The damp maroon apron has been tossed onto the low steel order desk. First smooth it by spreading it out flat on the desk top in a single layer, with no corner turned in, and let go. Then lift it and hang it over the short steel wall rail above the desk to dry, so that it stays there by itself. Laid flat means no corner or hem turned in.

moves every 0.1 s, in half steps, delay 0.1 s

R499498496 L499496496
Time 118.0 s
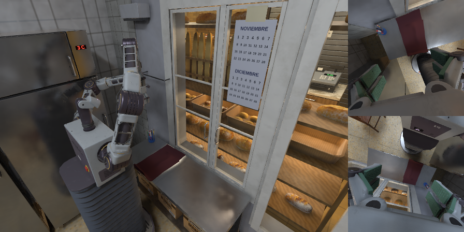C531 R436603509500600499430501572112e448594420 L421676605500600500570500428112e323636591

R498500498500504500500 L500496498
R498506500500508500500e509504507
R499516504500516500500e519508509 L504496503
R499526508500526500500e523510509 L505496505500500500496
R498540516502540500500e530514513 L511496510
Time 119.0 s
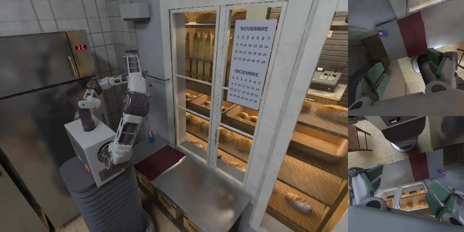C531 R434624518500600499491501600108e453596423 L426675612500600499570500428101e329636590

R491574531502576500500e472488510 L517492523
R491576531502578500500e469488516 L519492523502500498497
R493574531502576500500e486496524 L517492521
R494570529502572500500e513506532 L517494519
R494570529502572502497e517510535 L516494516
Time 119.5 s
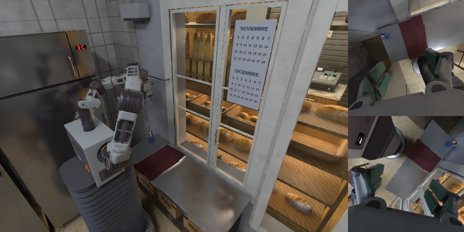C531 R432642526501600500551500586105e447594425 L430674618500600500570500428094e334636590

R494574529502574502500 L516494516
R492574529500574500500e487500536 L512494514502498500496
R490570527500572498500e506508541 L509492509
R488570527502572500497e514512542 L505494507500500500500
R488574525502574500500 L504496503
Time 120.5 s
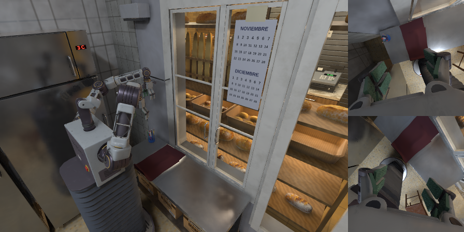C531 R426682541500600499595500470095e441595443 L434674623500600500570500429090e341636589

R482576513500574500500e464506549
R482576515500574500497e462510553
R482574515502574500500e474516551
R482574513502572500500e484520550
R480576513502574500500e472520554
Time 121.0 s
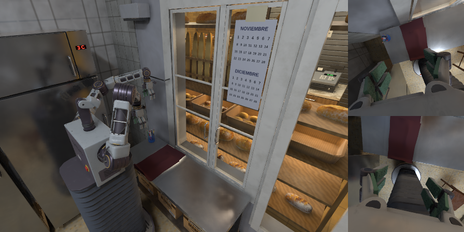C531 R421705546500600499551499414092e431597457 L434674623500600500570500429090e341636589

R480576513502574500497e455522558
R482576515502576500500e463528557
R484568514502568500500e492532551
R489542506500542500500e527526534
Re548516515
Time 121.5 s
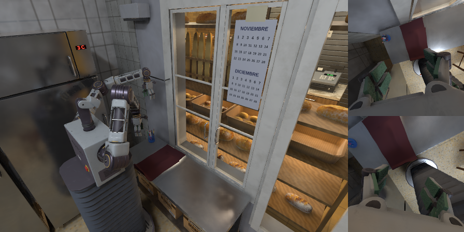C531 R417722550500600500497500400089e424602468 L434674623500600500570500429090e341636589

Re554514504
R501496494e554516504
Re554520506
Re556520506
R500498498e556524506
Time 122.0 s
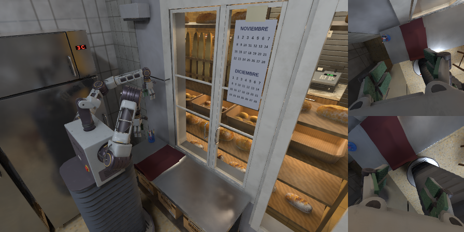C531 R417723550500600500495500400089e439607469 L434673623500600500570500429090e341636589

Re556526506
Re554528506
R501498496e554530506
Re552534506
Re551538508
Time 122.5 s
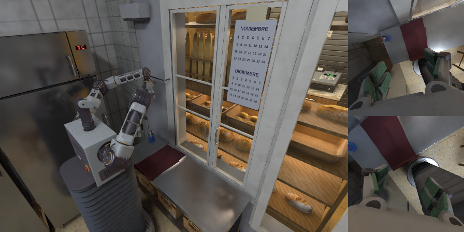C531 R417723550500600500495500400089e450611470 L434674623500600500570500429090e341636589

Re551540508
R501498496e549542507
R496518499500518500500e536544517
R489546506500544500500e505536533
R482564513500562500497
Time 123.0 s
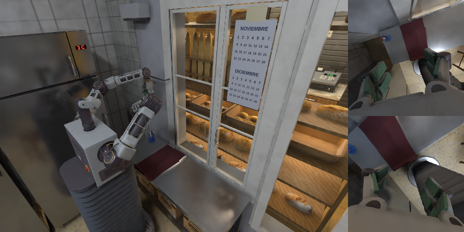C531 R416725551500600500486500401089e462620471 L434674623500600500570500429090e341636589

R482566513500564500500
R484558510502556500500
R489546506502546500500
R493530503502532500500
R496518501502520500500
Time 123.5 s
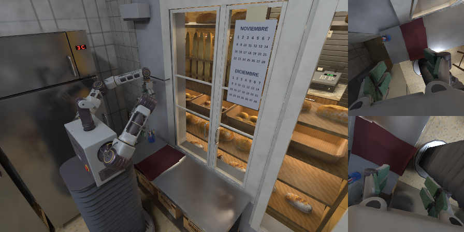C531 R412741554500600499440499420086e454624481 L434674623500600500570500429090e341636589

R498508500502510500500
R498502498500504500500
hold
R500496498
hold
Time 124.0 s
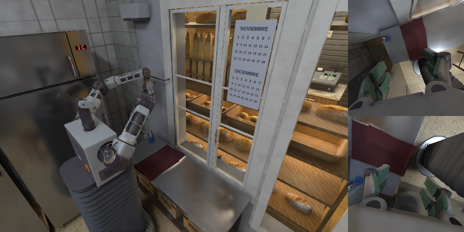C531 R412743555500600500435500424086e451625483 L434674623500600500570500429090e341636589

hold
hold
R499494494 L499494494
L499492492
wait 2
R501498496 L501498496
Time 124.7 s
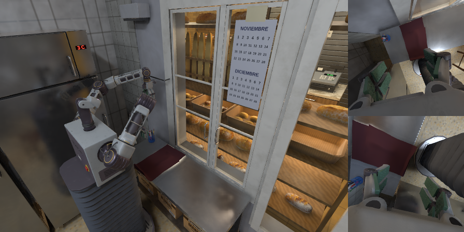C531 R412743554500600500435500424086e452624482 L434673622500600500570500429090e341636589

hold
R501500496 L501500496
R501504496e504514503 L499504496e508508497
R501512496e504522503 L499512496e508516497
R499522496e502532502 L499522496e510528499
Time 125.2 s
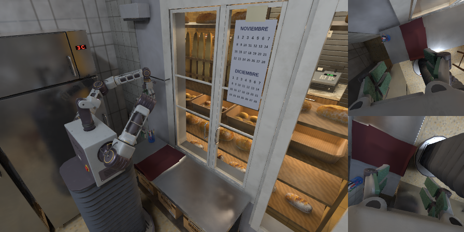C531 R412743554500600500435500424086e452625482 L434674622500600500570500429090e341636589

R498528498e502538502 L501528496e510536499
R500536498e502546502 L500536498e510544499
R500544498e503552505 L498542498e508548501
R501550496e503554507 L499548496e506550503
R501550496e501552506 L499548494e506550503
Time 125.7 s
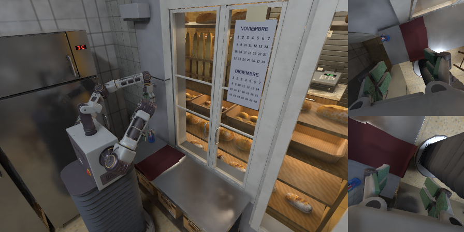C531 R412753554500600500435500424086e452634483 L434683623500600500570500429090e341645589

R501542496e501550504 L501544496e508548501
R498536498e502548502 L501538496e510546499
R498540498e502548502 L501540496e510546499
R501544496e501550504 L499540496e508548499
R501542496e503550505 L499540496e508548499
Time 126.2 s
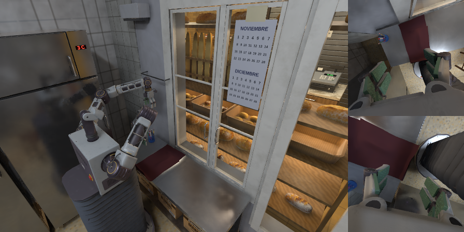C531 R412765554500600500435500424086e451646483 L434696622500600500570500429090e340657589

R500538498e504548503 L499538496e508546499
R498540498e504548503 L501540496e508546499
R500538498e502548502 L501538496e510546499
R500540498e502548502 L501540496e510546499
R500538498e502548502 L499538496e508546499
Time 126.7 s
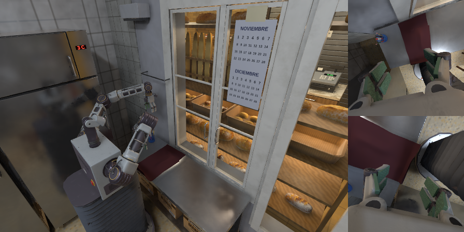C531 R412777554500600500435500424086e451657483 L434707622500600500570500429090e340668589

R499542496e503550505 L498542498e508548501
R498540498e503548505 L498540498e508546501
R500536498e504546503 L501536496e510542499
R500536498e502546502 L501534496e508542499
R501538496e502546502 L499536496e508544499
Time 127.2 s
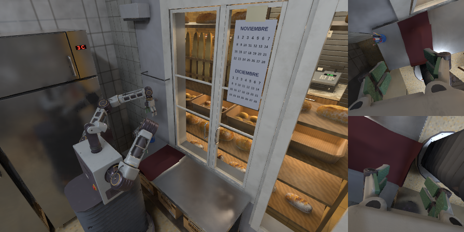C531 R412788554500600500435500424086e452668483 L434718623500600500570500429090e340679589

R501542496e501548504 L499540496e508546501
R500538498e502548502 L498538498e508546499
R498540498e504550503 L500540498e508548499
R498540498e504550503 L501540496e508548499
R500540498e502548502 L501540496e508546499
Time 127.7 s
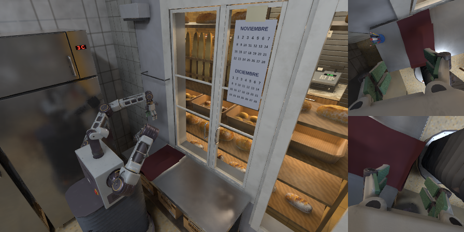C531 R412800554500600500435500424086e452682483 L434730623500600500570500429090e341692589

R500542498e502548502 L499540496e508546499
R500542498e502550502 L499542496e508548501
R499544496e503552505 L501544496e508550501
R500540498e504550503 L500542498e508548501
R500540498e502548502 L500540498e508546499
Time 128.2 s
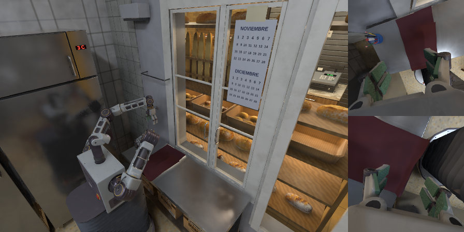C531 R412810554500600500435500424086e451691483 L434741622500600500570500429090e341702589

R500540498e502548502 L499538496e508546499
R501538496e502548500 L499536496e508546499
R500530498e504546499 L498528498e510544498
R500522498e504536499 L500522498e510534498
R500512498e504524503 L501512496e508522499
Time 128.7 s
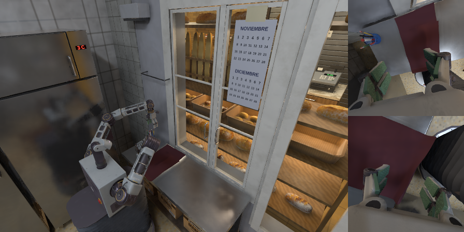C531 R412821554500600500435500424086e452702483 L434751622500600500570500429090e341713589

R500504498e501512504 L499504496
Re501506504 L499500496
hold
hold
hold
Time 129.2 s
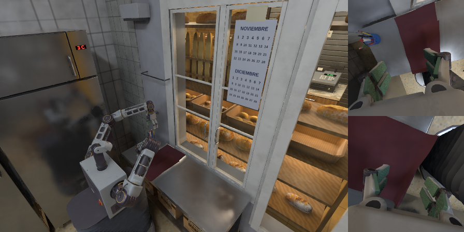C531 R412823554500600500435500424086e452704482 L434753622500600500570500429090e341715589

R493508495
R485518490
R480534487
R480544487
R485548490
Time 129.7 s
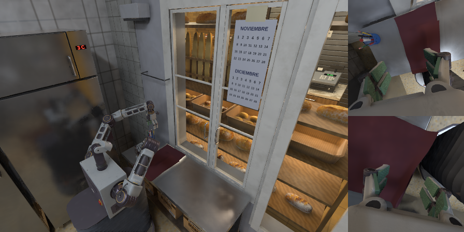C531 R409827553500600500435500424086e450706484 L434753622500600500570500429090e341715589

R495542495502502498500
R500540498
R498538498
R500528498
R500516498
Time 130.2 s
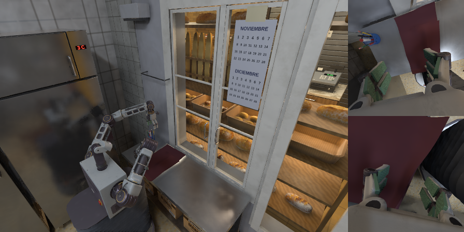C531 R407838552501600500434500424086e446710489 L434753622500600500570500429090e341715589

R500506498
hold
hold
R500496498500500500460
R500496498500500500460
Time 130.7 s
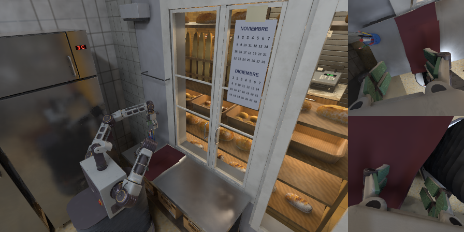C531 R408841552501600500435501424086e446712490 L434753622500600500570500429090e341715589

R500498498500500500460
R500498498500500500460
R500498498500500500460
R500496498500500500464
hold
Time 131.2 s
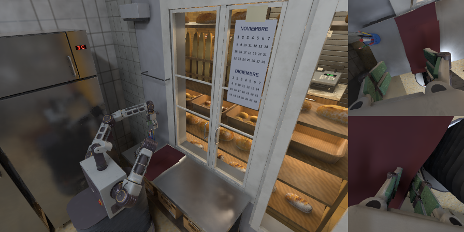C531 R408841552501600500435500424012e446712490 L434753622500600500570500429090e341715589

hold
hold
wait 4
R497494493
R494490485502498500500
R490484472502494502500
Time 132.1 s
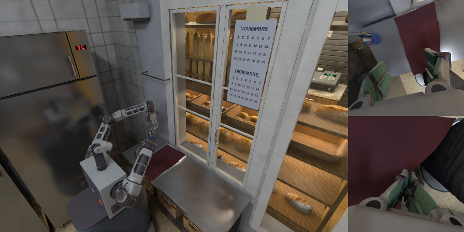C531 R407841551501600500435500424002e446710490 L434753622500600500570500429090e341715589

R488480458500492502500
R494476443500488500500
R506478432500482500500e525474465
R527484427500476502500
R546490424498472502500
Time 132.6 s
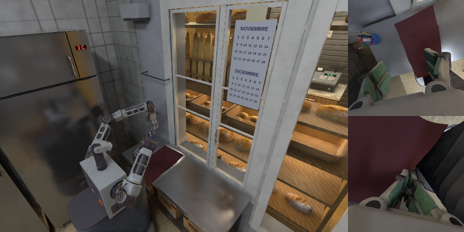C531 R407836538500600501444501417002e450703481 L434753622500600500570500429090e341716589

R559494430498470500500
R570494438498468500500
R581496447500466500500
R590498451500466500500
R594500453500466498500
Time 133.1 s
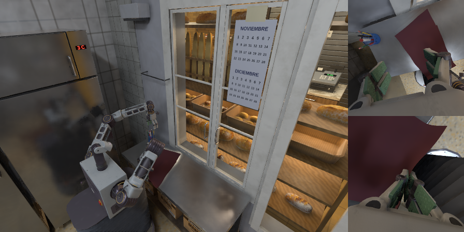C531 R423835524499600501466500406002e462700470 L434753622500600500570500429090e341716589

R596500455498466498500
R599500460498466498500
R602500465500464500500
R604500467500464500500
R604502469500466498500e558536424
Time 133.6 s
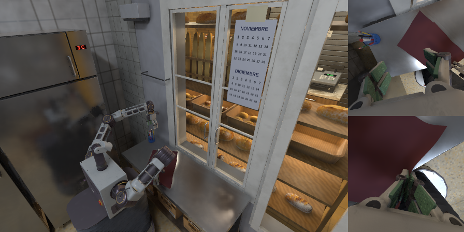C531 R449835514499600500497500400002e479703451 L434753622500600500570500429090e341716589

R603500471500468498500e558548420
R603500473500468498500e555556415
R601502470500468498500e546558418
R601502470500466498500e535554424
R606500469500466498500e531558428
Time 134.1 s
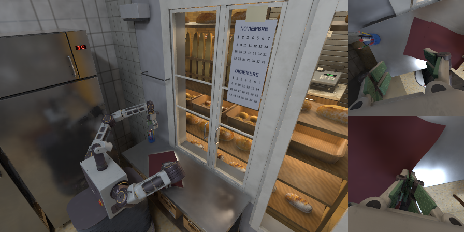C531 R476836506499600501526501403002e493715429 L434753622500600500570500429090e341716589

R606500469500466498500e529572425
R604500467500470498500e526582423
R600502464500476498500e518584430
R597504462500482498500e511580439
R595504457500484498500e506576448
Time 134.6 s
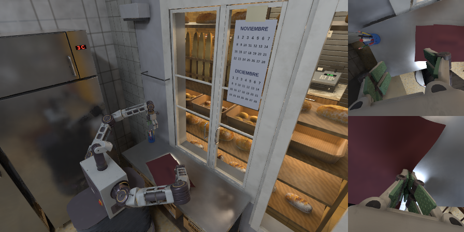C531 R503837498499600501551501414002e500733407 L434753622500600500570500429090e341715589

R596504455500486498500e501566454
R591502457500488498500e499552467
R587502460500490500500
R586504462500488498500
R580504467500488498500
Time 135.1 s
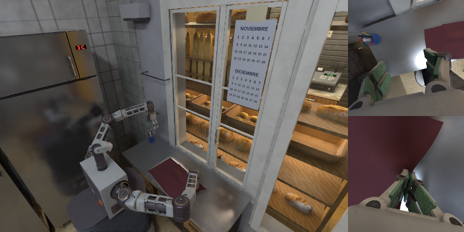C531 R528839488499600500561501421002e500748395 L434753622500600500570500429090e341716589

R573506470500488498500
R560504478500490498500
R551502483500490498500
R536500489
R521498493500496498523
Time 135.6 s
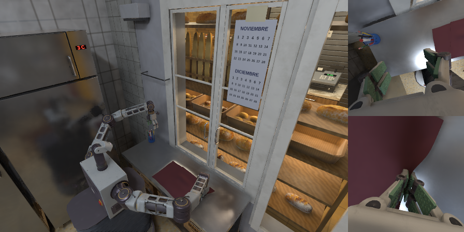C531 R547841481499600501569501428002e500750396 L434753622500600500570500429090e341715589

R507498497
hold
hold
R498496500500500500524
hold
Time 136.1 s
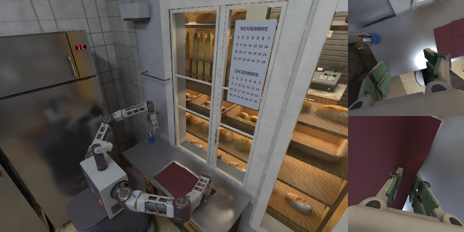C531 R549841480500600501570501429026e500750396 L434753622500600500570500429090e341715589

hold
hold
hold
R498488500
R498476500500500500507
R496452501
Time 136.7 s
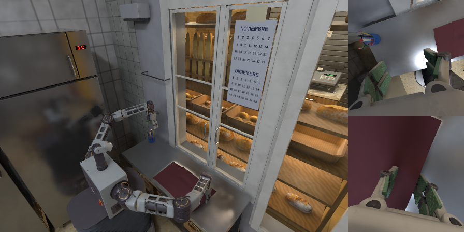C531 R549840480499600501570501429050e500750396 L434753622500600500570500429090e341715589

R493434503500500500512e498478500
R484434516
R467446534498502500505
R445464555
R431480569500502500506
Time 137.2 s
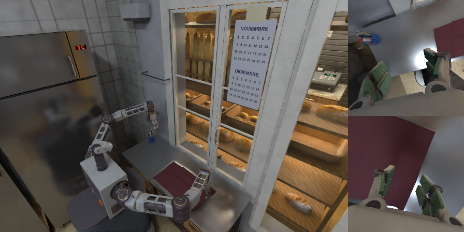C531 R545827485500600500569501428068e500745397 L434753622500600500570500429090e341716589

R422492577500504500500
R419494581500504500505e511484560
R421490581500504500500
R422490579500504500505
R422492577
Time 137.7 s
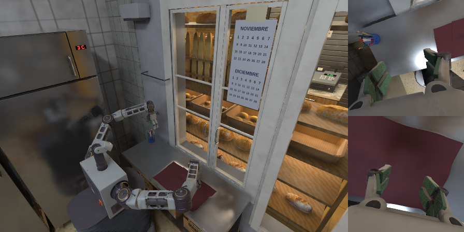C531 R525825505500600500567500426082e502742410 L434753622500600500570500429090e341715589

R424494578502502500504
R424492578502504500500e499486575
R422492577500504500505
R426492574500504500500
R431494569
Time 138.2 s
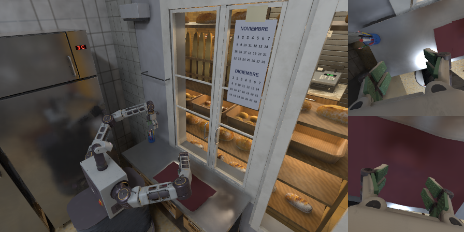C531 R505824525500600500565500424094e502739429 L434753622500600500570500429090e341716589

R450494551
R469494532
R484496514502502500500
hold
hold
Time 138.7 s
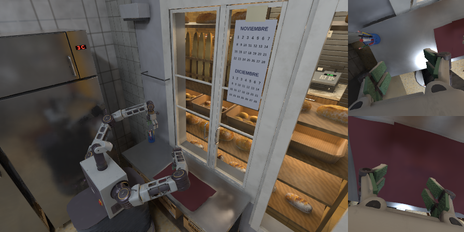C531 R495823536500600500563500423094e500738437 L434753622500600500570500429090e341716589

hold
R497510495500496500500
R495526495500492500500
R491546493500488500500
R491558493500488500500e500518514
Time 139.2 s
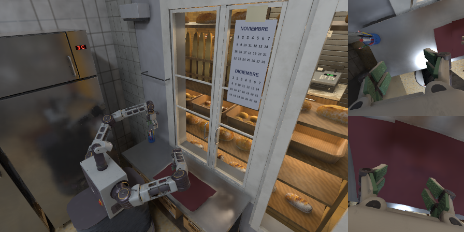C531 R494827535500600500566500425094e501741437 L434753622500600500570500429090e341716589

R493558493500490500500e500518514
R497546495e500520512
R498528498e501516510
R498518498e501514508
hold
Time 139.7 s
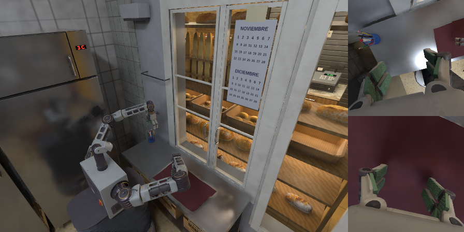C531 R493839534499600500570500429094e501744440 L434753622500600500570500429090e341715589

hold
hold
hold
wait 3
R498498502
hold
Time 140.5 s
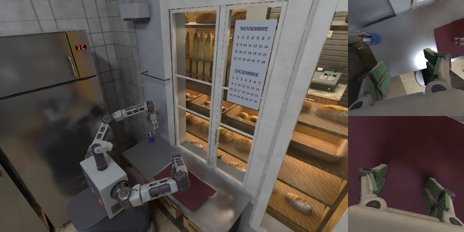C531 R493840534499600500570500429094e501745439 L434753622500600500570500429090e341715589

hold
R500496498
hold
R498498498
R498504498
R498508498
R500510498
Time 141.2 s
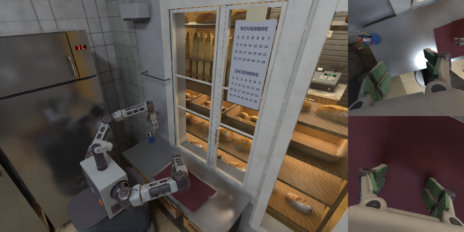C531 R493841534499600500570500429094e501745440 L434753622500600500570500429090e341715589

R500510500
R500510500
R498510498
R498510498
R498508498
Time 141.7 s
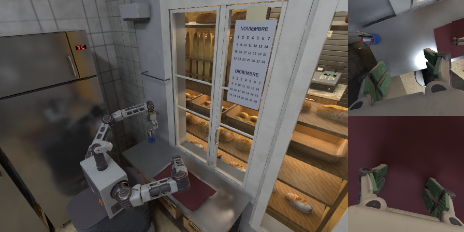C531 R493844534500600500570500429094e501747441 L434753622500600500570500429090e341715589

R498496498
R500496498
R500498498
hold
hold
hold
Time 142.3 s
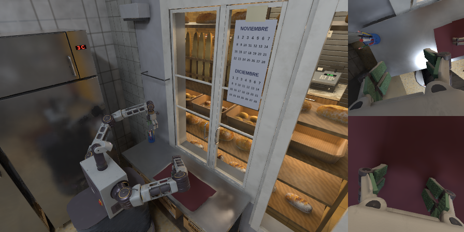C531 R493844534500600500570500429094e501747441 L434753622500600500570500429090e341715589

R500496498500500500490
R500494498500500500490
R498492500500500500490
R498492500500500500490
R498494500500500500490
R498494498500500500490
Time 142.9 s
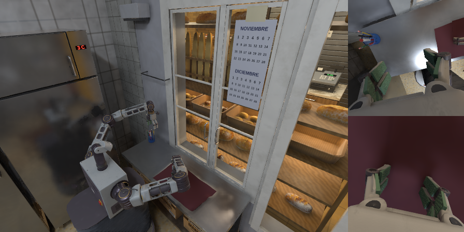C531 R493843535500600500570500429075e501746440 L434753622500600500570500429090e341715589

R498496498500500500490
R500498498500500500490
R500500498500500500490
R500500498500500500490
R498502498500500500490
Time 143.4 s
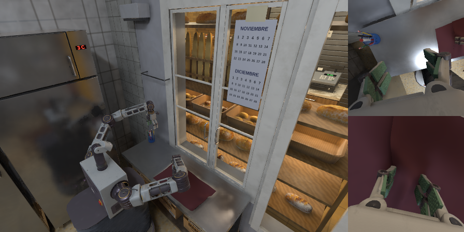C531 R493842535500600500570501429053e501746440 L434753622500600500570500429090e341715589

R498504498500500500490
R498504498500500500490
R498504498500500500490
R498504498500500500490
R499504496500500500490
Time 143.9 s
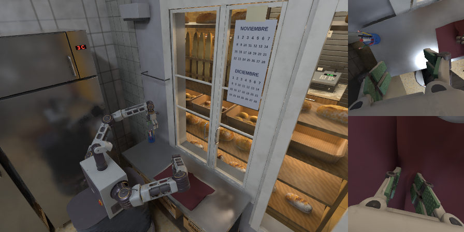C531 R493842535500600501571501429032e501746440 L434753622500600500570500429090e341715589

R501504496498500500490
hold
hold
R498504498500500500491
R498506498500500500491
